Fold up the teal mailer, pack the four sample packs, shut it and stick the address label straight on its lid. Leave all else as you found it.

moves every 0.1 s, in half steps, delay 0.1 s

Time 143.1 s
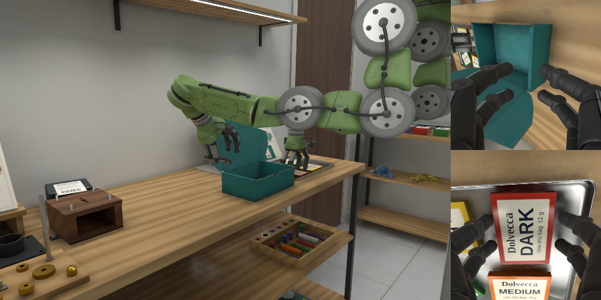C511 R568585570500600500429500430068t518459647i518542647m482542647r482458647e622528515 L500550493544577547448564444029t518523647i518477647m482477647r482523647e543510433

Rt500501500i500496500m500495500r500504500
Rt500506499i500489499m500488499r500511499
Rt500511498i500482497m500482497r500517497
Rt500512498i500482497m500482497r500518497
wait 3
R500478498
R500454498
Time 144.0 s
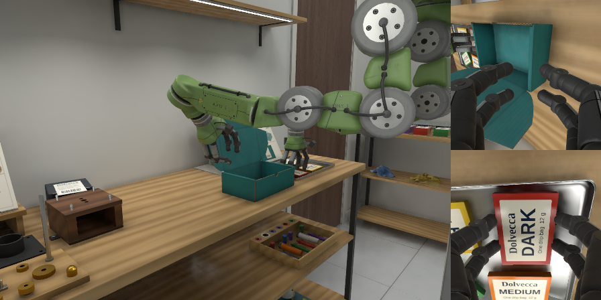C511 R568584570500600500429500430064t518460646i518540646m482540646r482460646e622528515 L500550493544577547448564444029t518523647i518477647m482477647r482523647e543510433

R494424491
R484408477500496500500
R467414451500494500500
R448432431500492500500
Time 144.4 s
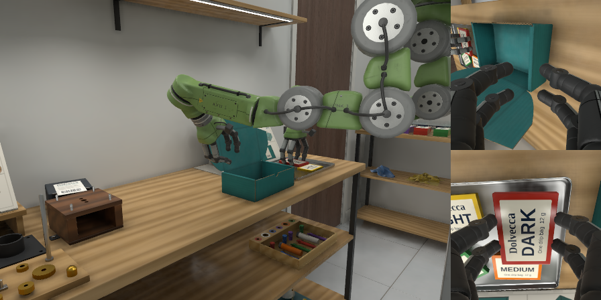C511 R565569567499600501430500428064t518460646i518540646m482540646r482460646e621520513 L500550493544577547448564444029t518523647i518477647m482477647r482523647e543510433

R434458418498494498500
R425478412
R423492412498498500500
R423498414e459494482
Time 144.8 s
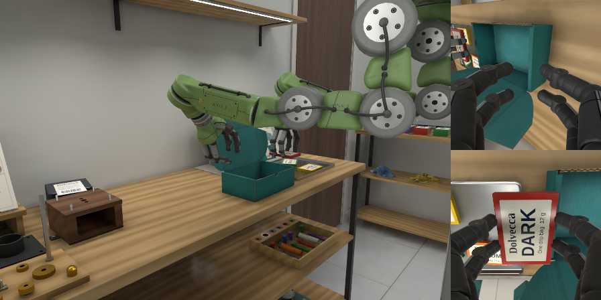C511 R549561547501600501433501426064t518460646i518540646m482540646r482460646e614515509 L500550493544577547448564444029t518523647i518477647m482477647r482523647e543510433

R423500412e455494481
R425502414e453494481 Le498498502
R433518424
R444542440
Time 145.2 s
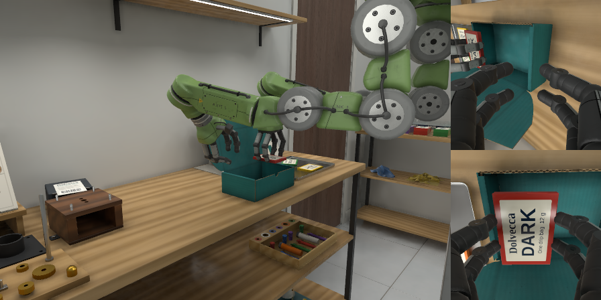C511 R534562532501600500433501426064t518460646i518540646m482540646r482460646e604514505 L500550493544577547448564444029t518523647i518477647m482477647r482523647e543510433

R468566467
R487582491
R499582504
R503568505
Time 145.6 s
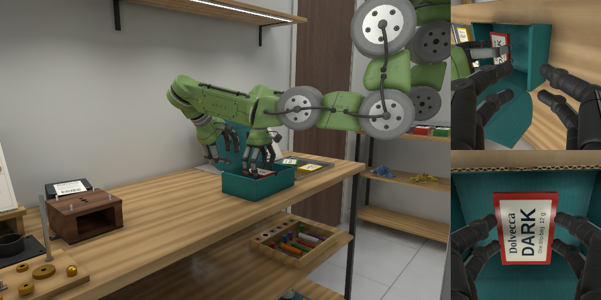C511 R527577525501600500433501426064t518460646i518540646m482540646r482460646e601520504 L500550493544576547448564444029t518523647i518477647m482477647r482523647e544510433

R503544505
R504524503t500508499i500487498m500487498r500513498
Rt500503500i500496500m500496500r500504500
R504502501t500499500i500501500m500501500r500499500
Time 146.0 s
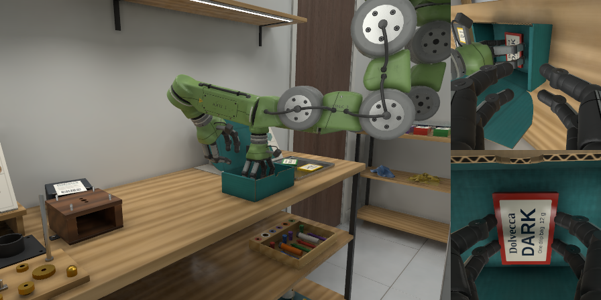C511 R527585526500600500433500426064t518460646i518540646m482540646r482459646e601523504 L500550493544576547448564444029t518523647i518477647m482477647r482523647e544510433

Rt500499500i500501500m500501500r500499500
Rt500498500i500501500m500501500r500498500
Rt500498500i500502500m500502500r500498500
Rt500495500i500505500m500506500r500495500
Rt500495500i500505500r500495500
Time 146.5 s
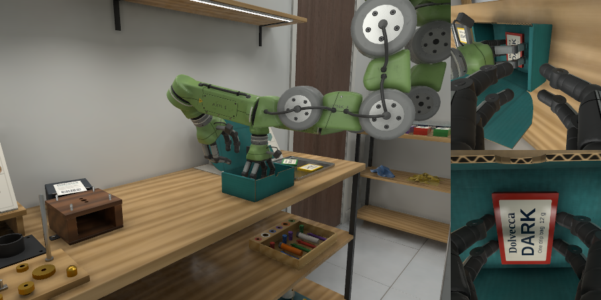C511 R527585526500600500433500426074t518455646i518545647m482545647r482455647e602523504 L500550493544576547448564444029t518523647i518477647m482477647r482523647e543510433

Rr500497500
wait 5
R504500501
hold
hold
R502498500
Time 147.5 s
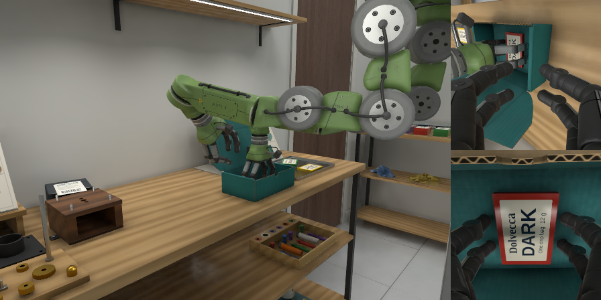C511 R527585526500600500433500426079t518452646i518548647m482548646r482453647e602523504 L500550493544576547448564444029t518523647i518477647m482477647r482523647e543510433

hold
R502496500
R504478499
R504454499
R505422497
R510402500t500498500i500502500m500502500r500498500
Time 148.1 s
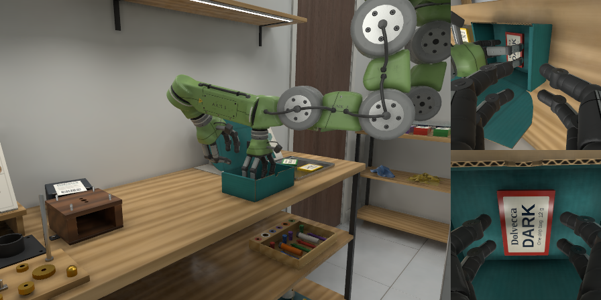C511 R528576526500600500433500426079t518452646i518548647m482548646r482453647e602519504 L500550493544576547448564444029t518523647i518477647m482477647r482523647e543510433

R529408520t500492500i500508500m500508500r500492500
R548430546t500487500i500513500m500513500r500487500
R566462568t500485500i500516500m500516500r500483500
R578486582t500488500r500488500
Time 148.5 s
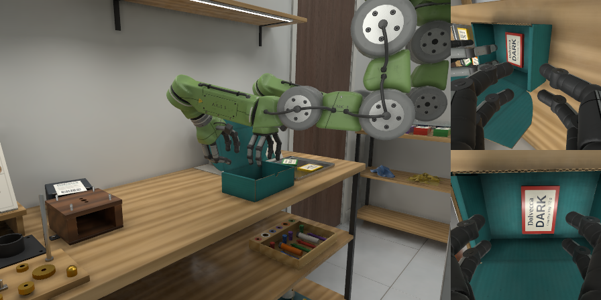C511 R536561534499600500433500426104t518440647i518560647m482560647r482440647e607514506 L500550493544576547448565444029t518523647i518477647m482477647r482523647e543510433

R583498587
R583500587
R583500587t501500500
R583500585
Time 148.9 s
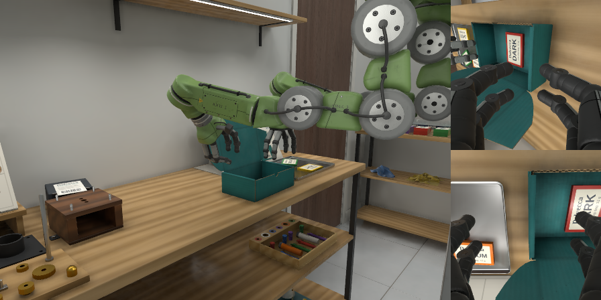C511 R556561555499600500433499426116t518433647i518565647m482565647r482434647e616515511 L500550493544576547448564444029t518523647i518477647m482477647r482523647e543510433

R586504584
R589508580
R589514576
R592518573
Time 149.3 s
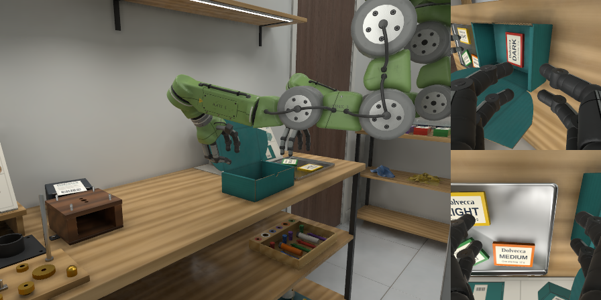C511 R572563570500600499433499426116t519433647i518566647m482565647r482434647e623518515 L500550493544576547448564444029t518523647i518477647m482477647r482523647e543510433

R592518571
R587516568
R568512552
R546508535
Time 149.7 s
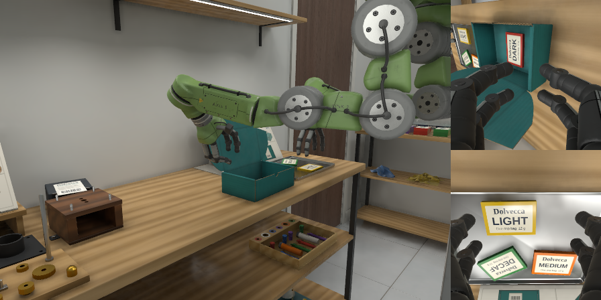C511 R590567584500600499433499426116t519433647i518566647m482565647r482434647e629520519 L500550493544577547448564444029t518523647i518477647m482477647r482523647e543510433

R523502519
R509500506
hold
hold
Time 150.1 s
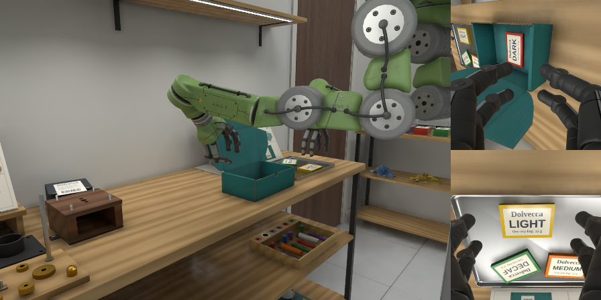C511 R593567586500600500433500426116t519433647i518566647m482566647r482434647e629521520 L500550493544577547448564444029t518523647i518477647m482477647r482523647e543510433

hold
hold
R500498498
R499498496
hold
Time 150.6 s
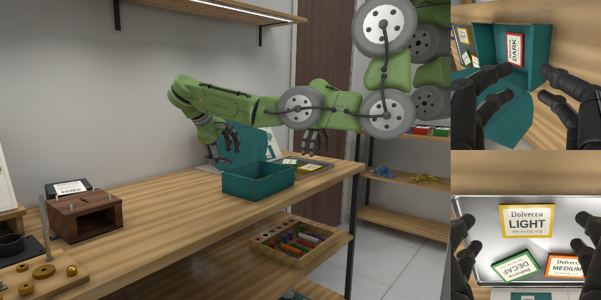C511 R592567586500600500433500426116t519433647i518566647m482565647r482434647e629521520 L500550493544577547448564444029t518523647i518477647m482477647r482523647e543510433

hold
hold
R497514504
R491530506
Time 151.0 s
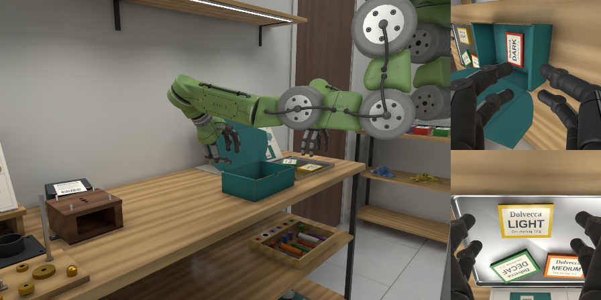C511 R592568586500600500433500426116t519433647i518566647m482566647r482434647e629521520 L500550493544577547448564444029t518523647i518477647m482477647r482523647e543510433

R486548511
R483560513
R488560508
R496548501
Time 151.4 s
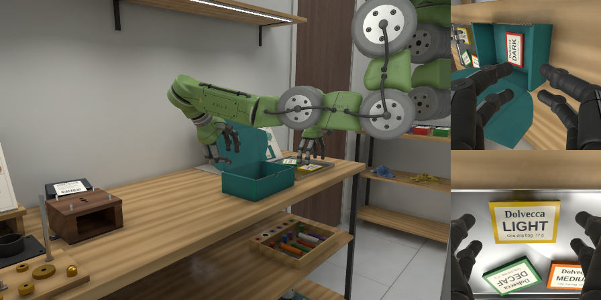C511 R588581589501600499433500426116t519434647i518566647m482566647r482434647e627525523 L500550493544577547448564444029t518523647i518477647m482477647r482523647e543510433

R502532498
R502518498
R502508498
R500502498502502500500
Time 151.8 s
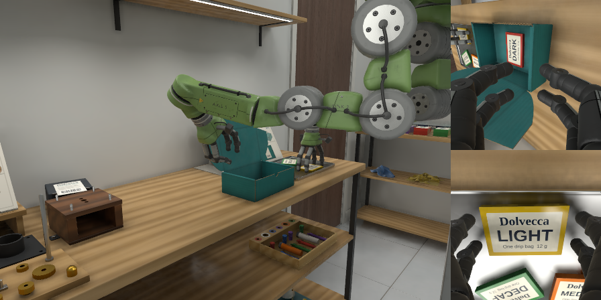C511 R589585589500600500433500426116t519433647i518566647m482566647r482434647e627528522 L500550493544577547448564444029t518523647i518477647m482477647r482523647e543510433

hold
Rt500504500i500497500m500497500r500502500
Rt500509500i500492500m500492500r500508500
Rt500512500i500488500m500488500r500511500
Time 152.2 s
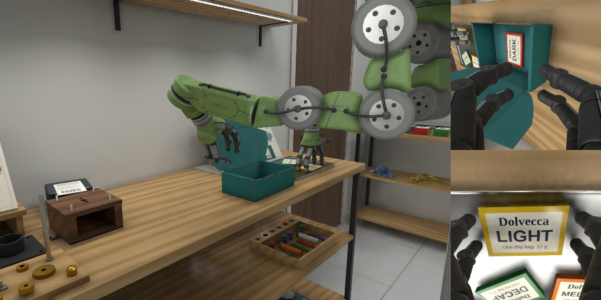C511 R589585589500600500432500426109t519438647i518563647m482562647r482437647e627528522 L500550493544577547448564444029t518523647i518477647m482477647r482523647e543510433

Rt500509500i500489500m500490500r500511500
Rt500506500i500495500m500495500r500504500
Rt500495501
Rt500500501i500489501m500489501r500510501
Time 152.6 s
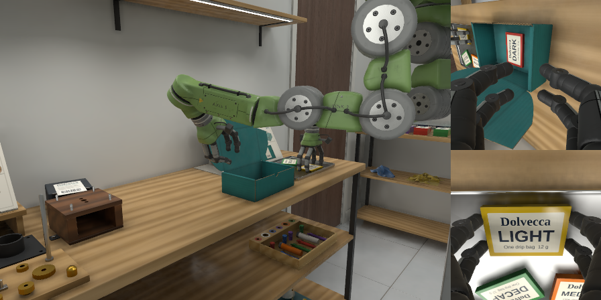C511 R589585589500600500432500426098t519443647i518557646m482556646r482443647e627528522 L500550493544577547448564444029t518523647i518477647m482477647r482523647e543510433

Rt500506501i500482501m500482501r500517501
Rt500510501i500481501m500481501r500520501
hold
R502500500r500520501
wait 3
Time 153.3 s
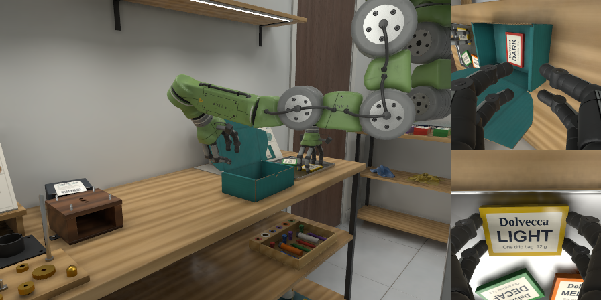C511 R589585589500600500432500426094t519443648i518553647m482553647r482443647e627528522 L500550493544577547448564444029t518523647i518477647m482477647r482523647e543510433

R502476498
R499450496
R483422482
R466412463
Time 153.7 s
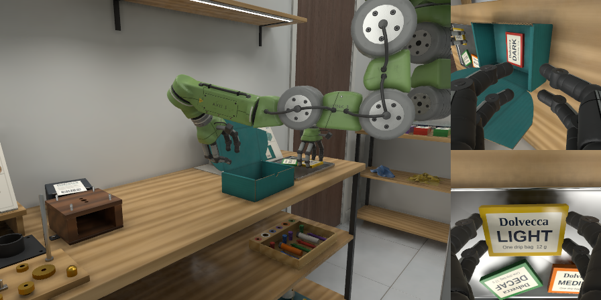C511 R587576587500600501432500426094t519443648i518553647m482553647r482443647e627524521 L500550493544577547448564444029t518523647i518477647m482477647r482523647e543510433

R443426438
R424450420
R415466412498498500500
R413472410
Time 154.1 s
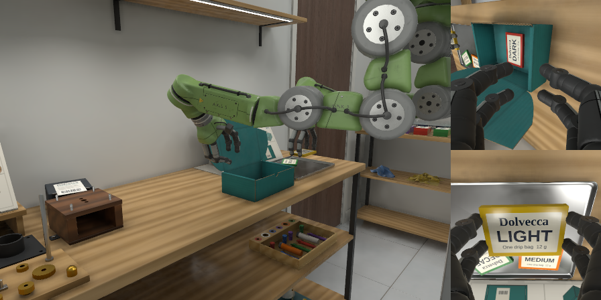C511 R570563570500600501433501426094t519443648i518553647m482553647r482443647e623518516 L500550493544577547448564444029t518523647i518477647m482477647r482523647e543510433

R416480409
R416488407
R416494407
R416498405
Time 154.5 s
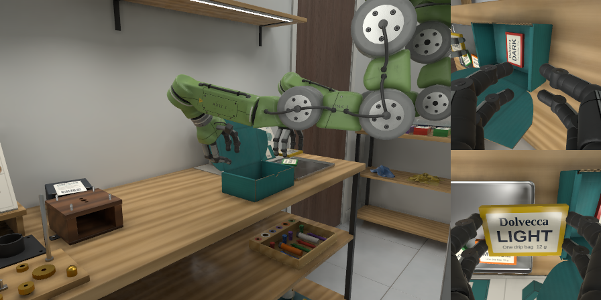C511 R554561554501600501433501426094t519443648i518553647m482553647r482443647e617514510 L500550493544577547448564444029t518523647i518477647m482477647r482523647e543510433

R414500404
R416500407
R418502409
R423512414
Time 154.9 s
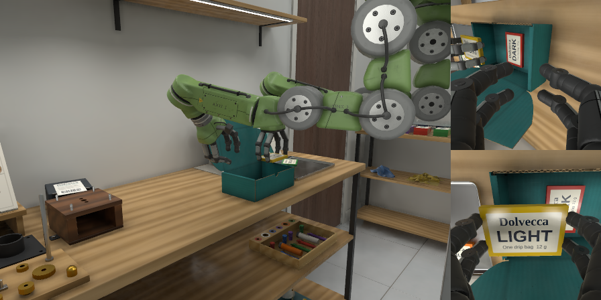C511 R534562532501600501433501426094t519443648i518553647m482553647r482443647e607511506 L500550493544577547448564444029t518523647i518477647m482477647r482523647e543510433

R444544440
R469576472
R489588492
R498578502
